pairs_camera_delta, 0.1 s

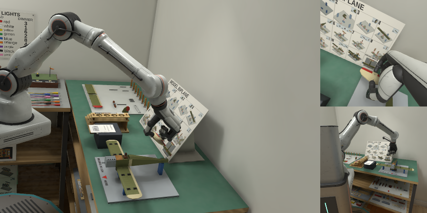R -15 141 1446, -41 79 46, 88 21 42, 21, tips 24 37 155, 24 95 157, 9 62 96, -14 58 85, -31 57 78. Base. Camera 793, 16 -91 -38

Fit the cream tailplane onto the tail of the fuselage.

position x=+15 y=+21 z=-46 rotation rx=+3.3 ry=+1.1 rz=-3.8 grip=-15 thumb thumb_x=+0 thumb_y=+3 thumb_z=-1 index index_x=+0 index_y=-3 index_z=-1 middle middle_x=+0 middle_y=+0 middle_z=+0 ring ring_x=+0 ring_y=+0 ring_z=+0 little little_x=+1 little_y=+0 little_z=+0 | base forward=+0 left=+0 turn_left=+0.0
